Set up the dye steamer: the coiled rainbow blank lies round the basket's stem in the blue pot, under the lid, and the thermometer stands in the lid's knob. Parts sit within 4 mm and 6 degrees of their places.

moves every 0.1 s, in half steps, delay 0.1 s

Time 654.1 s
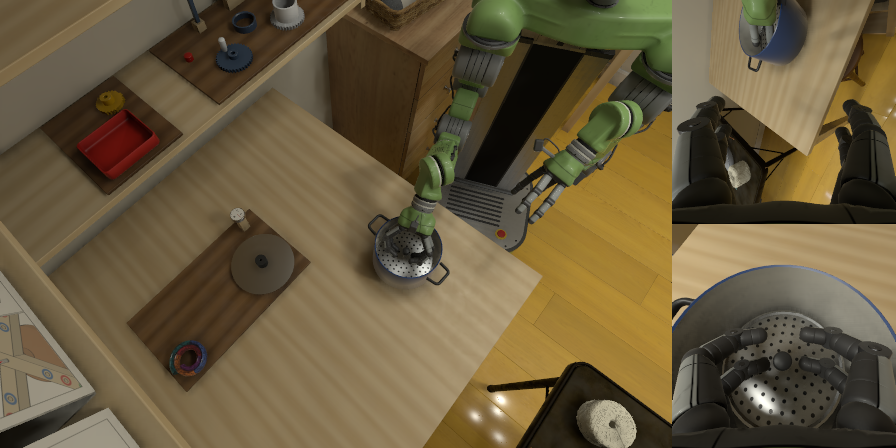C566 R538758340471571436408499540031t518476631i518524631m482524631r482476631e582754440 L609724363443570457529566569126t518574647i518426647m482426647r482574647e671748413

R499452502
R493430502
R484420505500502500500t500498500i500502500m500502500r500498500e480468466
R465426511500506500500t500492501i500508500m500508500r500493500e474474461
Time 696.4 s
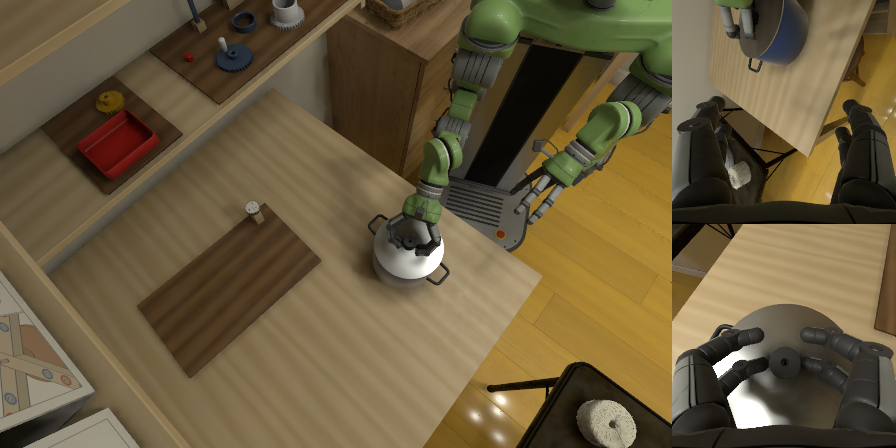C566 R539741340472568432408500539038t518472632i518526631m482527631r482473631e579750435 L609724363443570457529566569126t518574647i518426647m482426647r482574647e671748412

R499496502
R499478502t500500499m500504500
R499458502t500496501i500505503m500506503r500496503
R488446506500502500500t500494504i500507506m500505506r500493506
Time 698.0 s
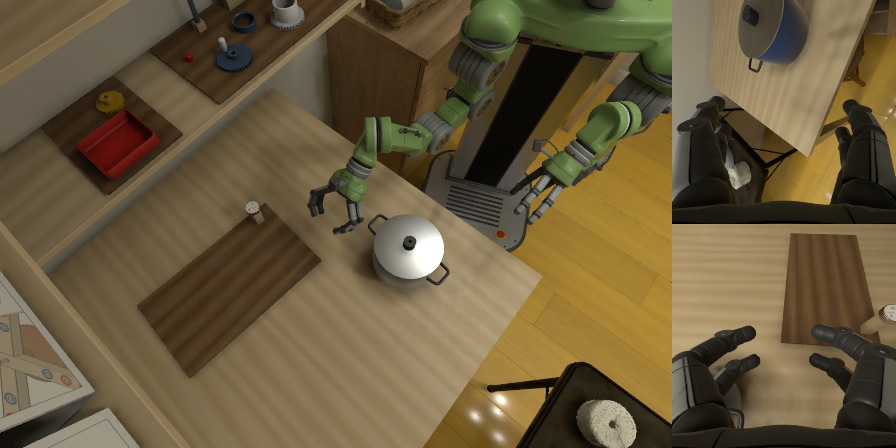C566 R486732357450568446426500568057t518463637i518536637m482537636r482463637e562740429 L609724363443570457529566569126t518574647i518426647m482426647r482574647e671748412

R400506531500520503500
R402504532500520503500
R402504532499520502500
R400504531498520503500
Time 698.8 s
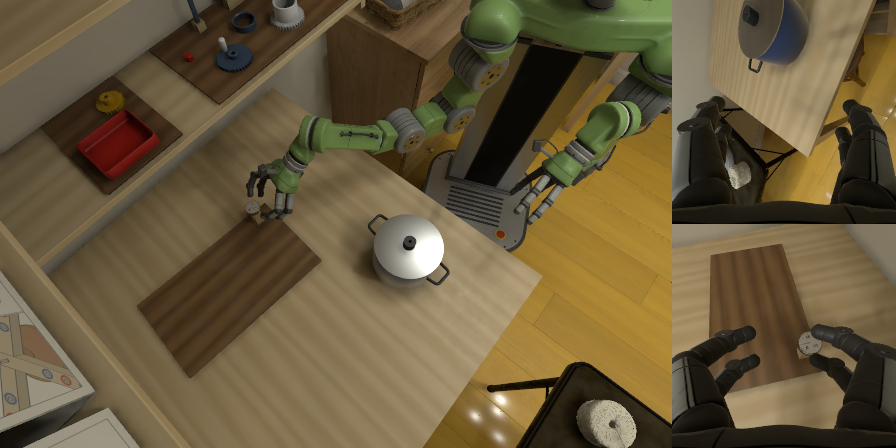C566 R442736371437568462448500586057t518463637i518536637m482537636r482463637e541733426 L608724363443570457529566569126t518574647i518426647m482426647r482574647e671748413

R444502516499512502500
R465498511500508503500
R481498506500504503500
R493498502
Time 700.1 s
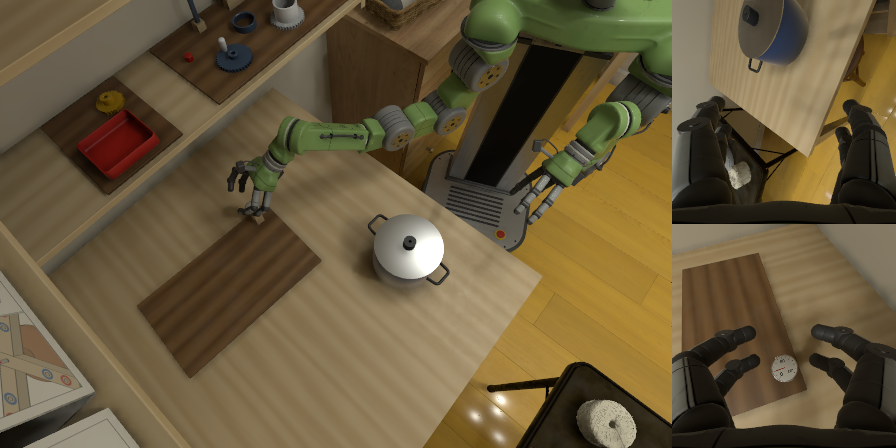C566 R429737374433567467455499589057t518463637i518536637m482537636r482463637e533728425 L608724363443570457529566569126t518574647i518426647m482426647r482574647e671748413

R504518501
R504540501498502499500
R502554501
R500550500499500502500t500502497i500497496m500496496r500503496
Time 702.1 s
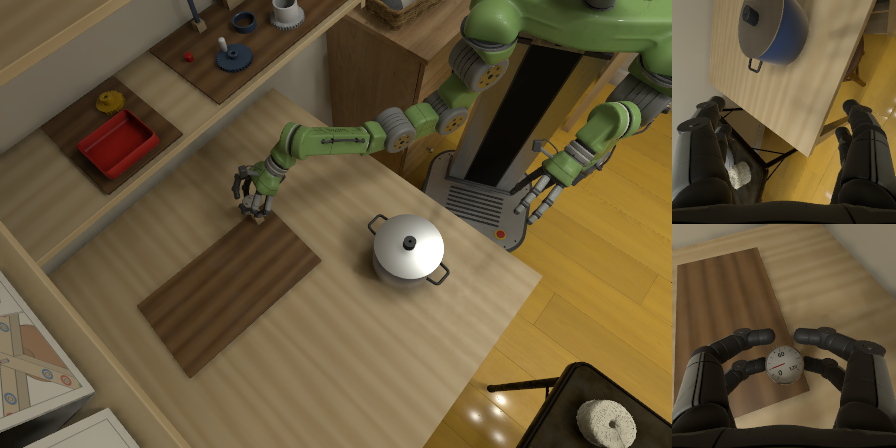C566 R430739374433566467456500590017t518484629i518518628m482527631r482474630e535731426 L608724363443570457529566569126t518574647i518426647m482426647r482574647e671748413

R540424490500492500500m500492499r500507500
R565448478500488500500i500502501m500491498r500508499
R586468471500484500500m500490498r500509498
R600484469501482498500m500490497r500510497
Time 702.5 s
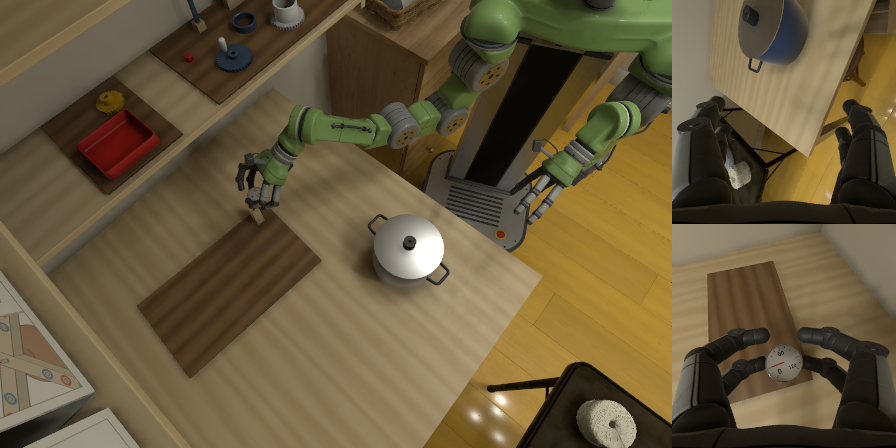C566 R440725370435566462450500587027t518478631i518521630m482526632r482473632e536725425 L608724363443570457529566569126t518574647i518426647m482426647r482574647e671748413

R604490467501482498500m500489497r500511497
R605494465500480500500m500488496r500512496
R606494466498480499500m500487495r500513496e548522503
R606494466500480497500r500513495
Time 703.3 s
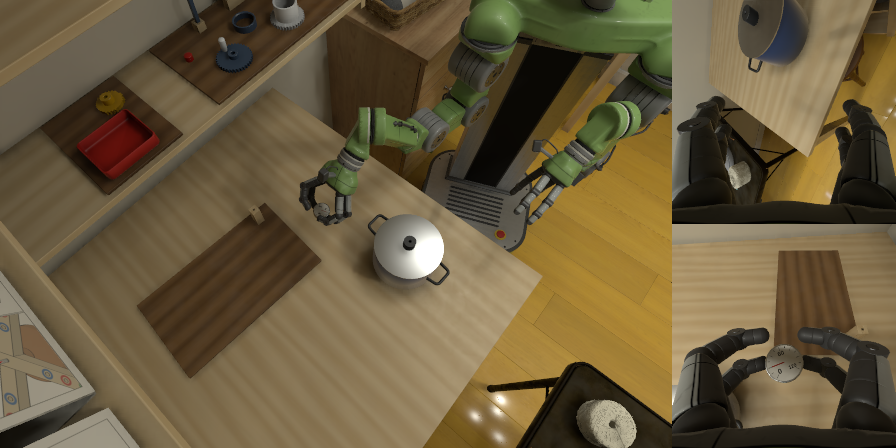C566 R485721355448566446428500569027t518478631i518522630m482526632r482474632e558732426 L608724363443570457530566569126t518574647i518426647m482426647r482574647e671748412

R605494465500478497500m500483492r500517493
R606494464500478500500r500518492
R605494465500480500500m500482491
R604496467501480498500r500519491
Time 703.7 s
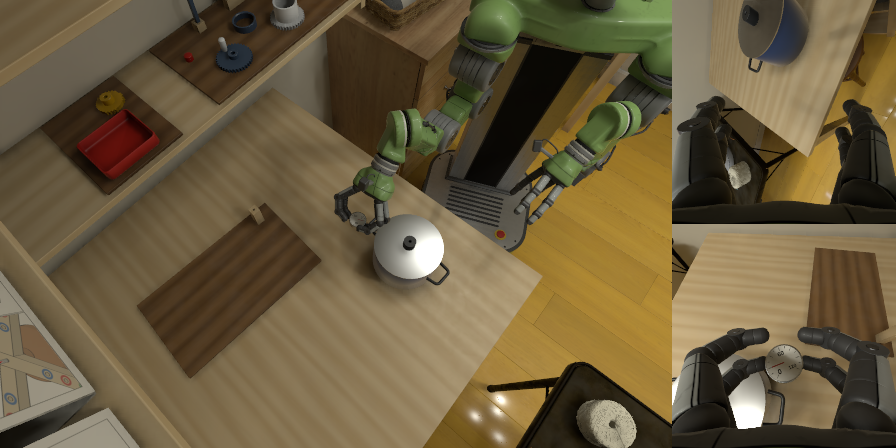C566 R507720347456566439418499558027t518478631i518522630m482526632r482474632e566735427 L609724363443570457529566569126t518574647i518426647m482426647r482574647e671748412

R598496468501480498500m500481491
R582496473500484497500m500481490r500520490
R564496480500488497500m500480490r500521490
R542496486500492500500
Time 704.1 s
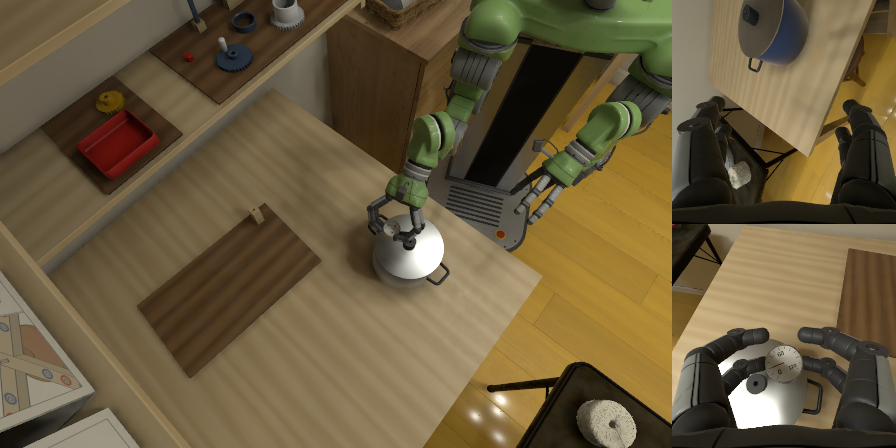C566 R526719341465567434412500548027t518478631i518522630m482526632r482474632e572736425 L609724363443570457529566569126t518574647i518426647m482426647r482574647e671748412

R525498493500494500500m500479489r500522489
R511500498m500478489
hold
R502498501m500477488r500523488
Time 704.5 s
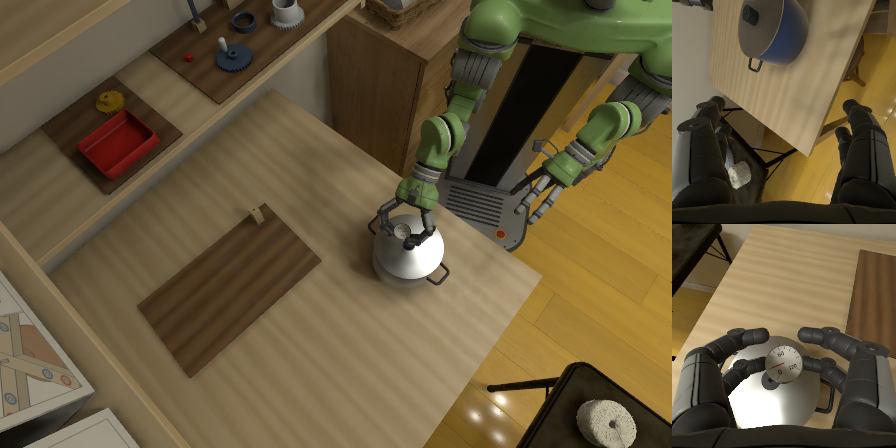C566 R531719339467567433410500544027t518478631i518522630m482526631r482474631e573737425 L609724363443570457529566569126t518574647i518426647m482426647r482574647e671748412

Rr500524488
R503498502m500476487
R516502505500498500500r500524487
R530506507500494500500m500475487r500525487
R535508506500492500500m500475486
R531508505500494500500m500474486r500526486
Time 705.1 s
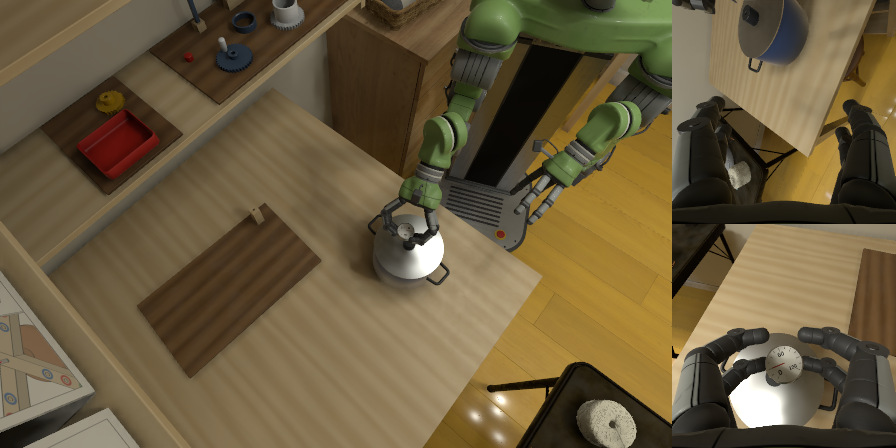C566 R533720339468567433410500543027t518478631i518522630m482526631r482475631e575738426 L609724363443570457529566569126t518574647i518426647m482426647r482574647e671748412

R519512504500496500500m500474485
R510516503m500473485r500527486
R503516502
R502518501m500472484r500528485
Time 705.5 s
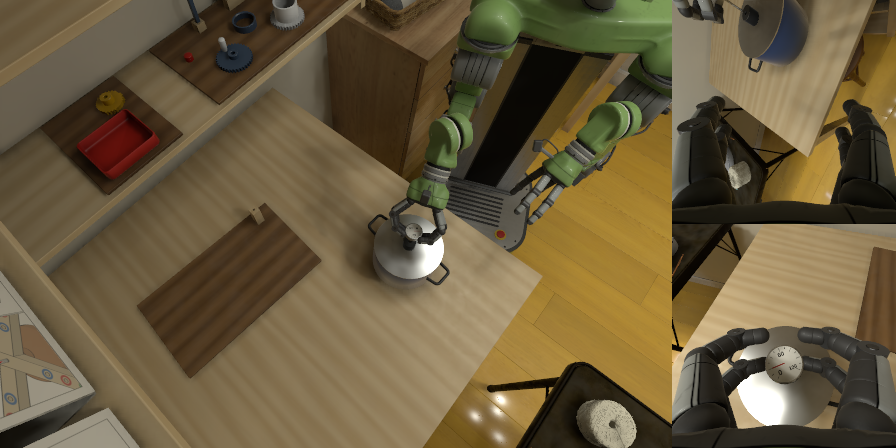C566 R539723340470567432408500540027t518478631i518522630m482525631r482475631e577740428 L609724363443570457529566569126t518574647i518426647m482426647r482574647e671748412

R500524500
R502530501
R502534501m500471483r500529484
R502536501
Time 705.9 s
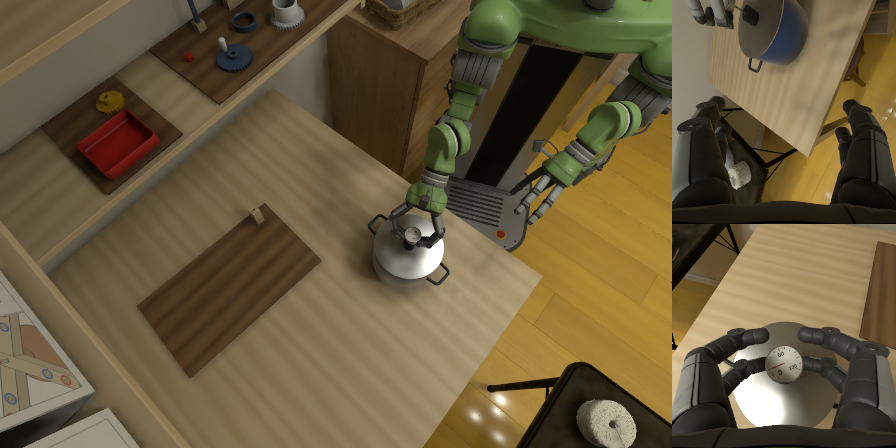C566 R539728340470567432408500540027t518478631i518522630m482525631r482475631e577743430 L609724363443570457529566569126t518574647i518426647m482426647r482574647e671748412

R502528501m500470482r500530483
R502518501
hold
R502502501
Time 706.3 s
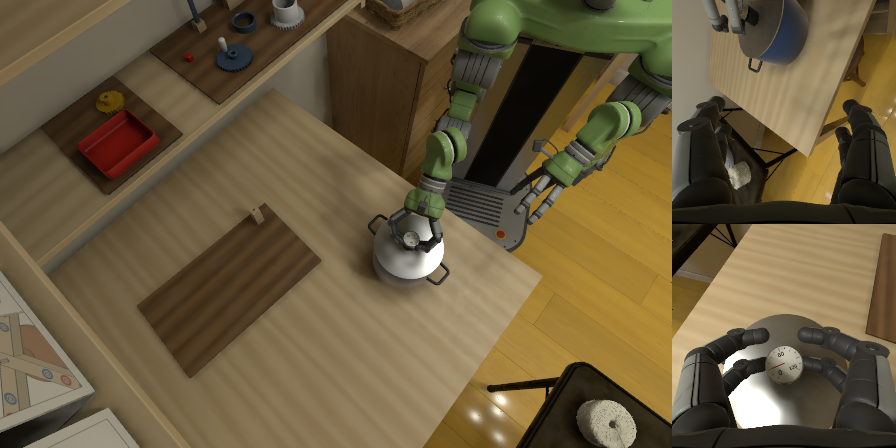C566 R539734340470567432408500540027t518478631i518522630m482525631r482475631e579747433 L609724363443570457529566569126t518574647i518426647m482426647r482574647e671748412

hold
Rm500470482
hold
Rm500470481
Rt500497500i500504500m500473483r500527484
Rt500491500i500509500m500478485r500521486
R502502501t500487504i500514505m500481493r500518494
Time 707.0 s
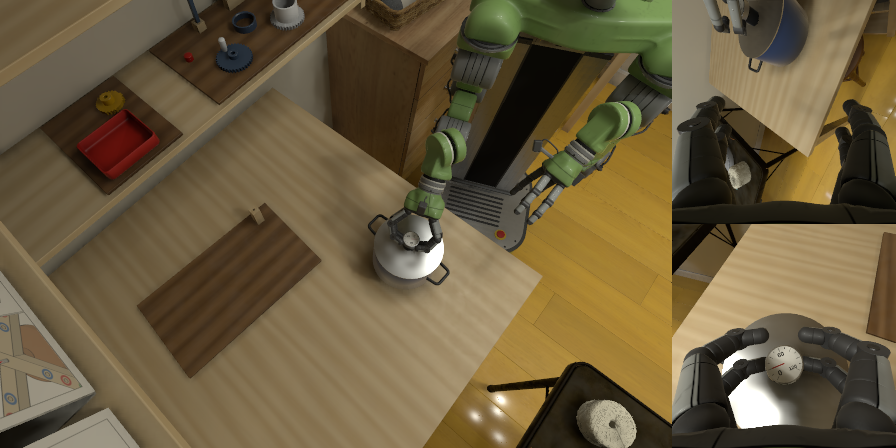C566 R539735340471567432408500540030t518477631i518523630m482525630r482475631e579747433 L609724363443570457529566569126t518574647i518426647m482426647r482574647e671748412

Rt500489505m500483495r500516496e501506498
Rm500484498r500515499
Rm500485499r500513500
Ri500501501m500487499r500511500
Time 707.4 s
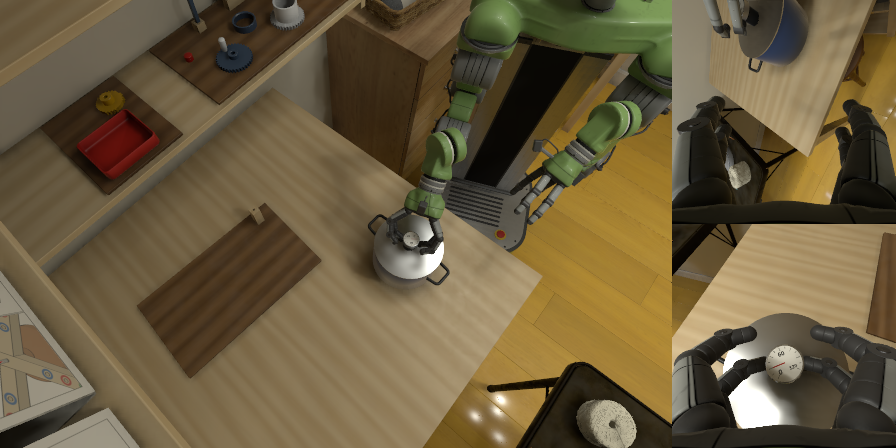C566 R539735340470567432408500540054t518465635i518535635m482526631r482475632e578748432 L609724363443570457529566569126t518574647i518426647m482426647r482574647e670749412

Rm500488499r500509500
Rm500490499r500507500
Rm500492499r500505500
Rm500494500r500504500
Rm500496500r500502500
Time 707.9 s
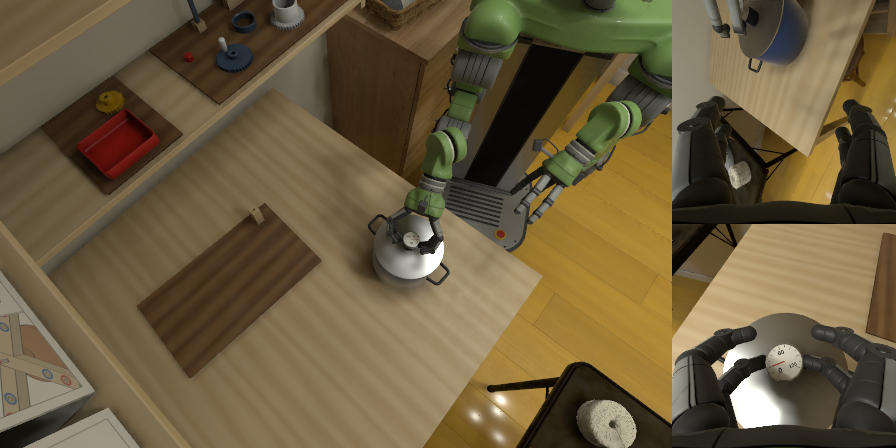C566 R539734340470567432408500540056t518464636i518536636m482526634r482474635e578748432 L609724363443570457529566569126t518574647i518426647m482426647r482574647e671749412

Rm500498500r500500499
R500500500m500499500r500498500
R502496501m500501500r500497500
R502480501m500502500r500496500
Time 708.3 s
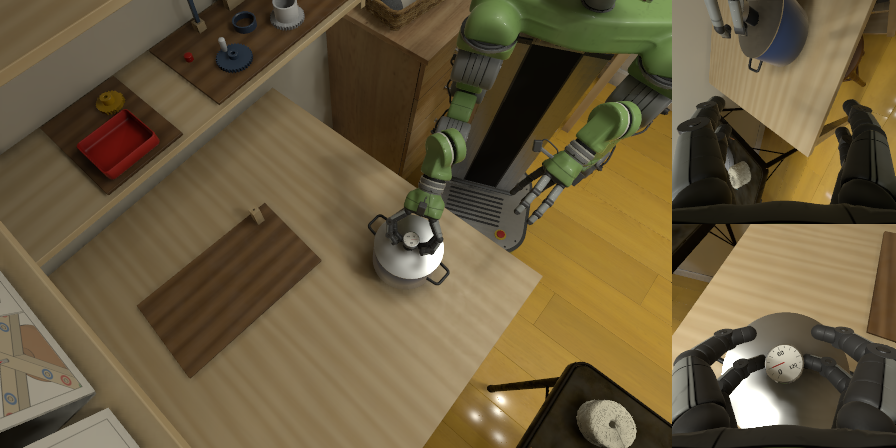C566 R539735340471567432408500540056t518464636i518536636m482527635r482473635e578748432 L609724363443570457529566569126t518574647i518426647m482426647r482574647e670749412

R502460504t500499501i500501501m500505502r500493502
R503440510t500495507i500506509m500512510r500487509
R507426518t500488510i500512510m500515510r500487510
R512420528m500515509r500487509
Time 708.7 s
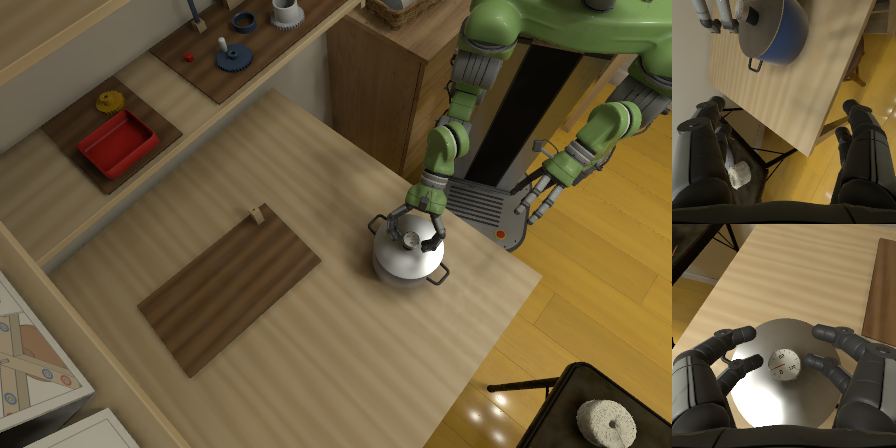C566 R539728341471567432408500540059t518463638i518538638m482533638r482465638e577743430 L609724362443570457529566569126t518574647i518426647m482426647r482574647e670749412

R516422536r500493504
R514434532i500501501m500505501
R511452525e485486467 Le502500501
R507468518e491490478
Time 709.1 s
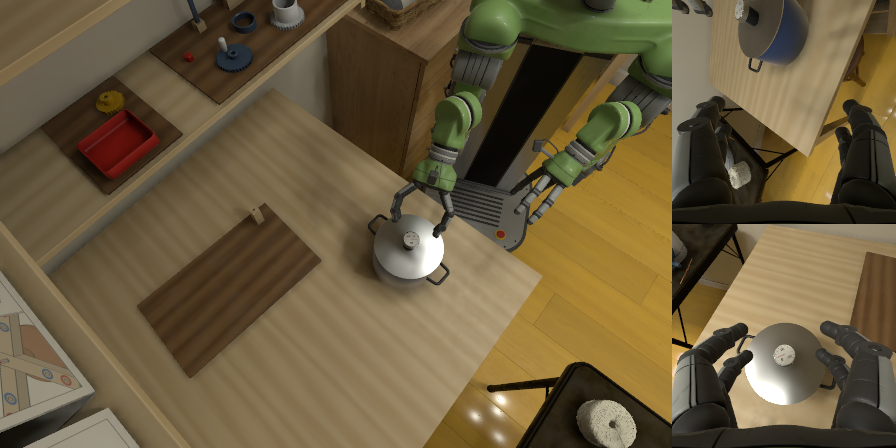C566 R542712347470567432408500540080t518452646i518548646m482547647r482452647e575737424 L609724363443570457529566569126t518574647i518426647m482426647r482574647e671749412

R505480511e497490490
Re500492497
hold
hold
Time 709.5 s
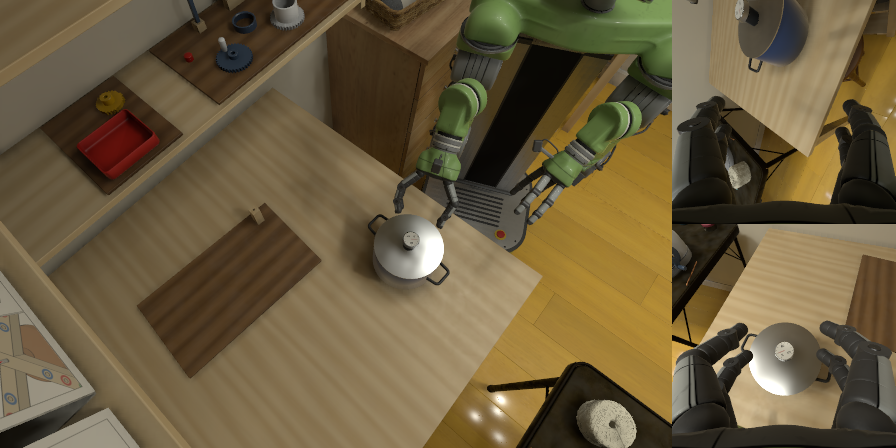C566 R543707349471567432408500540080t518452646i518548646m482548646r482452647e574735421 L609724363443570457529566569126t518574647i518426647m482426647r482574647e671748413

hold
hold
hold
R500500503
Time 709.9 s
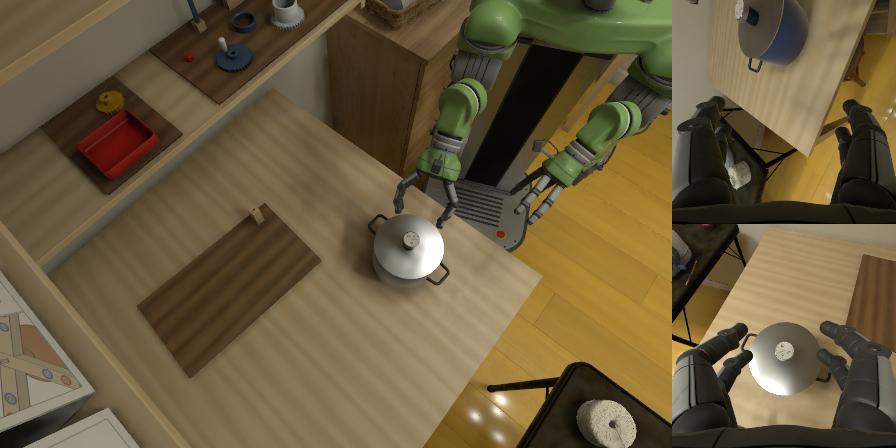C566 R543708349471567432408500540080t518452646i518548646m482548646r482452647e574735421 L609724363443570457529566569126t518574647i518426647m482426647r482574647e671748413

hold
hold
hold
hold
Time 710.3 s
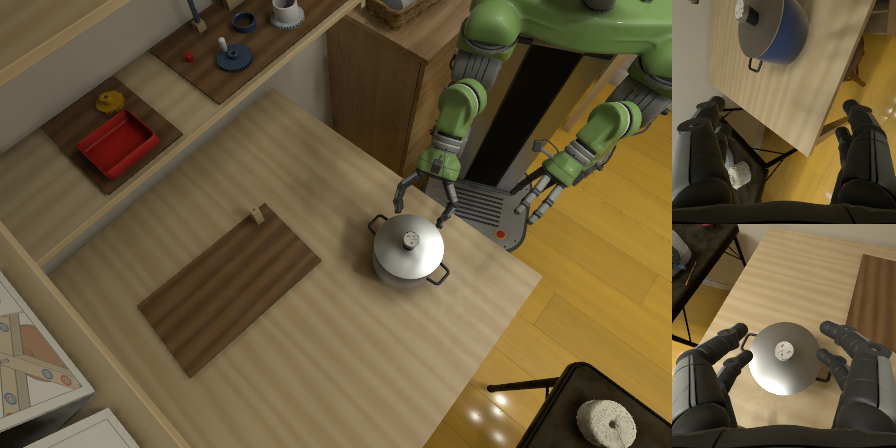C566 R542708349471567432408500540080t518452646i518548646m482548646r482452647e574736421 L609724363443570457529566569126t518574647i518426647m482426647r482574647e671748413

done
